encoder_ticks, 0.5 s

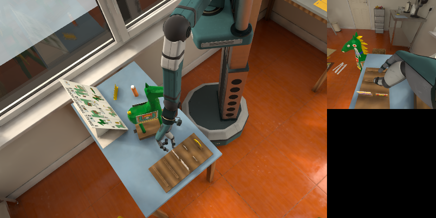R joints -64 73 91 -27 58, 301 576 938, -32 50 -80, 93 34 -16, 9, tips 15 29 125, 16 64 126, 7 44 74. Torso joints 897. Base. Camera 167 980 2108, 12 -47 -88, -99 1 -14
1321,2877,3087,1744,2713,9,15,29,125,16,64,126,7,44,74,897,0,0,2048

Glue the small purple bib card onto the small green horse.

1279,3044,2932,1707,2510,10,15,29,125,15,64,126,7,44,73,898,0,0,2048
